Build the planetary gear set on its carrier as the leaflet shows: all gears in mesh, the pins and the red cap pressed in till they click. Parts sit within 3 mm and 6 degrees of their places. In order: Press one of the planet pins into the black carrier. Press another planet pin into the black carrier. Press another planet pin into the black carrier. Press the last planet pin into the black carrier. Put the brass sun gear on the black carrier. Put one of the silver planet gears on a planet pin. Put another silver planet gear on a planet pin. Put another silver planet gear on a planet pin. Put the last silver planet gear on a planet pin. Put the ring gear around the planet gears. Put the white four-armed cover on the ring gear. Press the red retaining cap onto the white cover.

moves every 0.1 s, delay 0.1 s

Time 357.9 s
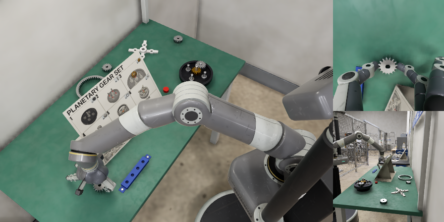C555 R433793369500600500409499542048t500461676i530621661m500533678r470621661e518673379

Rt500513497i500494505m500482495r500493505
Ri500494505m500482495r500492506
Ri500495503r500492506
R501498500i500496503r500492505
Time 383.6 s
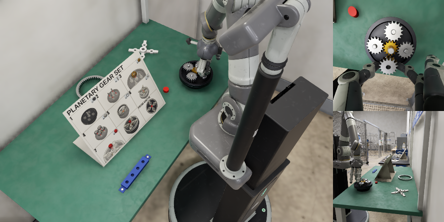C555 R546773506500600500544500590046t500464675i530606672m500533678r470599675e553627443

R500507500
R500508500
R500508500
R500508500
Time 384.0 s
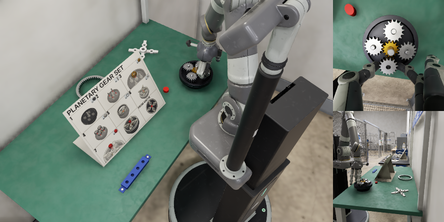C555 R546776506500600500544500590045t500464675i530606672m500533678r470599675e552628446

R499508500
R499507500
R500505500
R500502500
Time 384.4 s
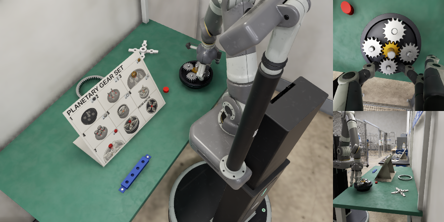C555 R546780506500600500544500590045t500464675i530606672m500533678r470599675e550630449

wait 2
Rt500506499i500501499m500491498
R499499501t500500499i500501500m500499500
Rt500498500i500501500m500501500
R500496501t500497500m500502500
R500487500t500497500m500504500
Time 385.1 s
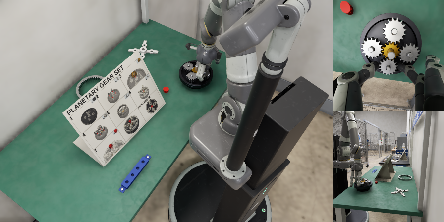C555 R546780506500600500544500590049t500462675i530605672m500534678r470599675e550630449

R498478500t500493500i500505497m500509500r500507496
R488471503500501500500t500491500i500512491m500510500r500514491
R475470509500503499500i500509494r500519487
R462480514500505499500t500496501i500513490
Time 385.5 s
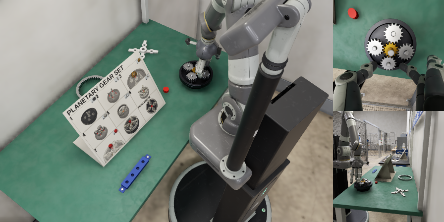C555 R544771507500600500545500589062t500456675i530610669m500542678r470605671e553627442

R453494517499507500500i500510492r500512491
R450503519499508500500r500507494
R450507518500508500500i500504497
R450510517501508501500r500501499
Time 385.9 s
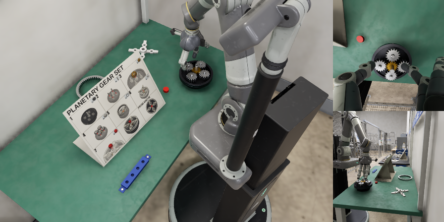C555 R525766514501600500553500585070t500452676i530623659m500545678r470623658e545630445

R451511517501508501500
R451511516500508501500
R450511514500509501500r500504496
R449511510501509501500
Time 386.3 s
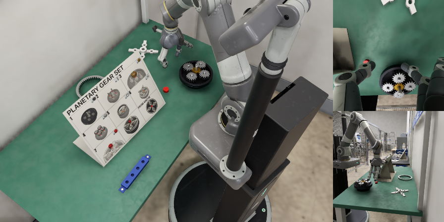C555 R503771521501600499564500577070t500452676i530623658m500545678r470622660e531637452

R448510507501508500500
R448508503501508500500r500504496
R448507499501508501500r500503497
R449506495501508501500
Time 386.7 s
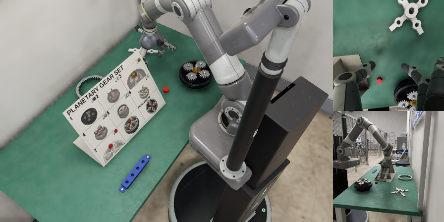C555 R480775524501600500574499568070t500452676i530623658m500545678r470621660e518647456

R449504491501508501500
R449503486500508501500r500503497
R450502482500508501500
R451501479501508501500
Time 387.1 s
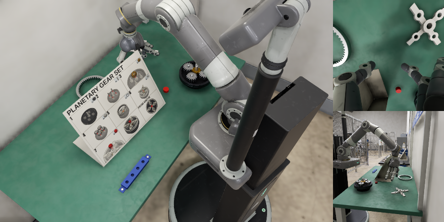C555 R457777521501600500582499558070t500452676i530623658m500545678r470620661e506655454

R453499476501508501500r500503497
R454499474500509501500
R454500473500509500500r500503497
R455502472500508500500r500503497
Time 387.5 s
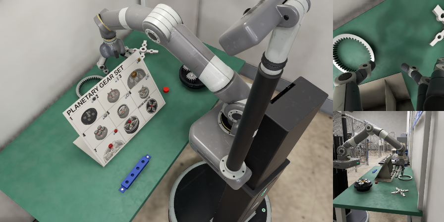C555 R436777510500600500589500546070t500452676i530623658m500545678r470619662e496662448

R456503473500507501500r500503497
R460506476500505501500r500503497
R465509479500503501500r500504496
R476513486
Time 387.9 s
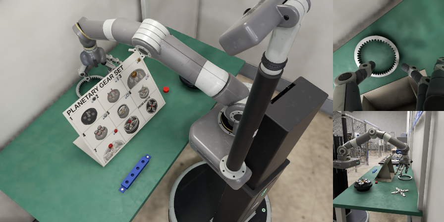C555 R416779499501600500593499536070t500452676i530623658m500545678r470616664e487672442

R489513494r500506495
R497508498
hold
R500500500500500500500r500505496
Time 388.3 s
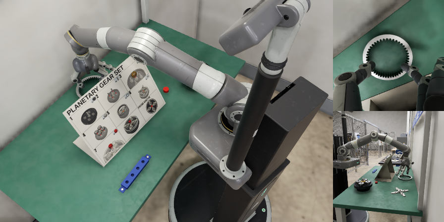C555 R410784495500600500594500535070t500452676i530623658m500545678r470617664e484678441

Rr500505496
Rr500505496
R501501500r500504496
R501506501500499501500
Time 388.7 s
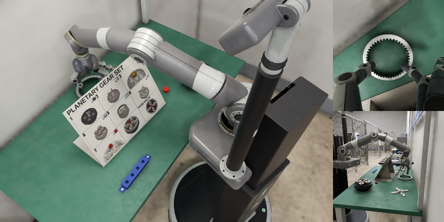C555 R410784495501600500594499535070t500452676i530623658m500545678r470622660e484678441

R502512501
R503518501
R501520501
R500517501
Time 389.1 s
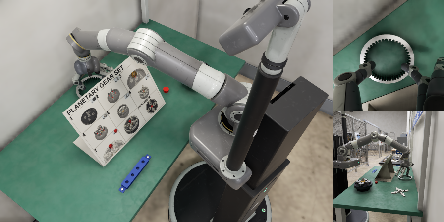C555 R410789495500600500593500536070t500452676i530623658m500545678r470624657e483679442

R500511501
R501505500
hold
hold
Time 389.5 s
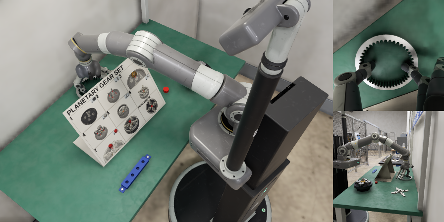C555 R410794495500600500593500536069t500452676i530623658m500545678r470624657e482682442

Rt500496499m500505500
Rt500488500m500516500
Rt500480500m500528499
Rt500473500m500540497
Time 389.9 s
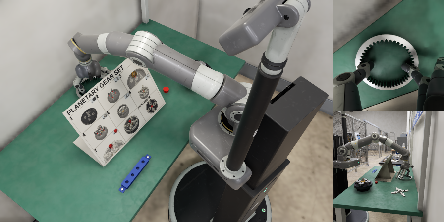C555 R410794495500600500593500536080t500445676i530623658m500548678r470624657e482682442

R502502501t500468499m500551493
Rt500458496m500563487
Rt500456493m500566483
Rt500457491m500567479
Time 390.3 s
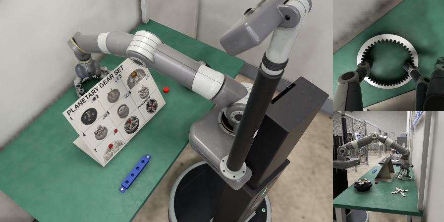C555 R410792495500600500593500536085t500443683i530623658m500552684r470624657e482681442

Rt500456487m500570474
Rt500455485m500574470
Rt500451483m500577467
Rt500448481m500581463
Rt500450482m500579464r500498502
Ri500493506r500487510
Ri500488510m500578464
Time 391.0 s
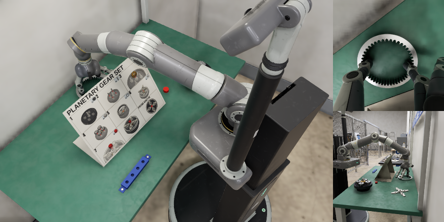C555 R410792495500600501593500536087t500443685i530623658m500553687r470624657e482681442

Rr500487509
Ri500487509r500487508
Ri500487509r500486508
Ri500486508r500486507
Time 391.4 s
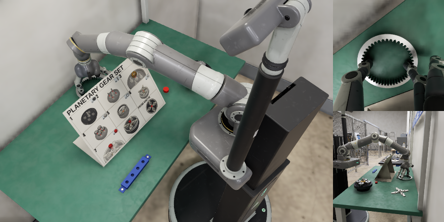C555 R410792495500600501593499536087t500443684i530611669m500553687r470608669e482682442

Ri500486507r500486507
Ri500486507r500485506
Ri500485506r500485505
Ri500485506r500485505
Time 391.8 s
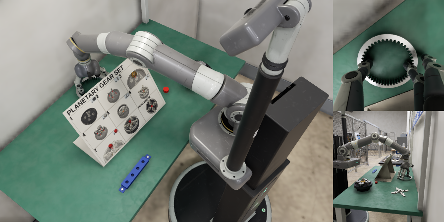C555 R410792495500600501593499536087t500443684i530593678m500553687r470590678e482682442

Ri500485505r500485504
hold
Ri500486504
R501507501m500578464r500489503
R501505501t500451484
R500499500i500488503
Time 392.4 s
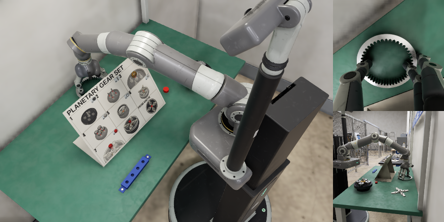C555 R410792495500600501593499536086t500442683i530583683m500551687r470582681e482682442

R499491500i500490503r500491502
R501483502t500453485m500580465
R506476506
R512472511
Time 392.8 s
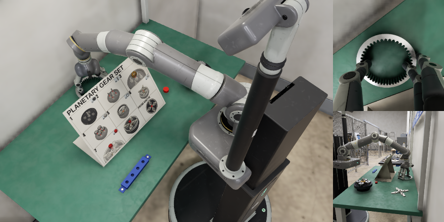C555 R410790495501600500593499536086t500440683i530581683m500550686r470581681e483680442

R518476515
R522480520
R526482522
R529483525
